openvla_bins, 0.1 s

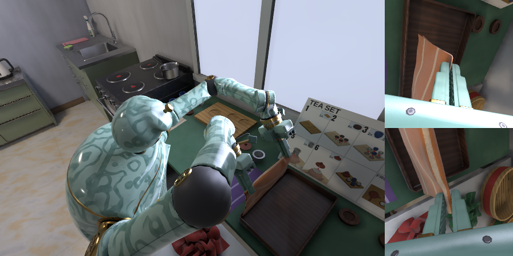R 175 191 604, 46 87 15, 44 -8 -89, 10. L 337 93 695, 45 88 14, 45 -9 -89, 3. Base. Camera 1519, -12 -76 -64

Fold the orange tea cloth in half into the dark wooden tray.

133 129 127 126 129 128 13 133 129 127 127 128 127 0 128 128 128
